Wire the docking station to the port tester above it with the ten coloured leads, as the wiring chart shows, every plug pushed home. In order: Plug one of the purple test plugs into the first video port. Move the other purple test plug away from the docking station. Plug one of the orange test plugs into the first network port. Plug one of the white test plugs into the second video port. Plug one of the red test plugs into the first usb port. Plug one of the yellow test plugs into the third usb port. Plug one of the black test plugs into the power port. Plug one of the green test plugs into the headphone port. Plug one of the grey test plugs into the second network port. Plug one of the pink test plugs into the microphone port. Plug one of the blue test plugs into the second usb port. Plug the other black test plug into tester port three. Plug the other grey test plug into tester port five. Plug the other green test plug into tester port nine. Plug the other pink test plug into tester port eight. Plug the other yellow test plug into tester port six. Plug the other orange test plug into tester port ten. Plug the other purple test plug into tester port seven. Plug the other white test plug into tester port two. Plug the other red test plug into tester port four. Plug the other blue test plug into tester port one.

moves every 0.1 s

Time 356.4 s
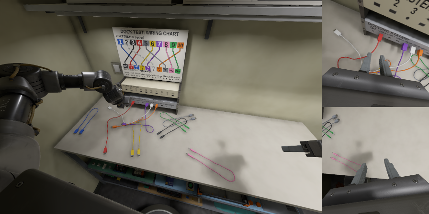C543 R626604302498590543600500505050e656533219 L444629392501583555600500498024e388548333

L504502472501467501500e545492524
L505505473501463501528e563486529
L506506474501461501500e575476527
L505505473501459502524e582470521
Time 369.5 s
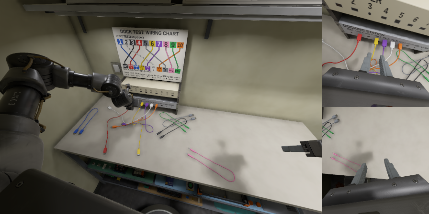C543 R626604301498590543600500505050e656533218 L461627390513576563598500479024e397542337

B500500490
B500500474
R501500499 L501500500 B500500456
R503501498 L503499500 B500500443
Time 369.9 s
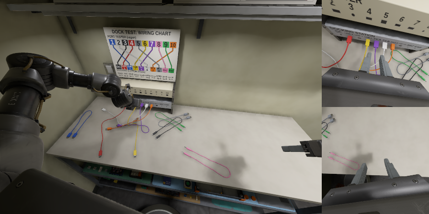C543 R626604301498590543600500505050e656533218 L461627390514576563598500479024e398542337

R503501497 B500500437
L502499499 B500500438
B500500446
B500500457
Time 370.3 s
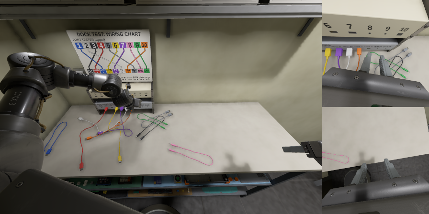C543 R626604301498590544600500505050e655534218 L461626391513576563598501479024e397542338

L497501500 B500500474
R498499502
L497501500
hold
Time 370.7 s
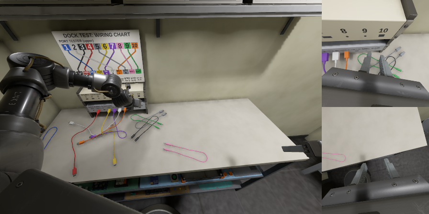C543 R626604301498590544600500505050e655534218 L461627391513576563598501479024e397542337

R499500500 L499500500
hold
hold
hold
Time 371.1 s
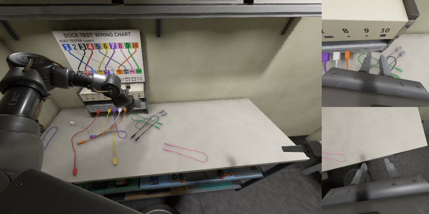C543 R626604301498590543600500505050e656534218 L461627391513576563598500479024e397542337

hold
L500501495500496500500
L500502488499490500503
L502504479498482500500
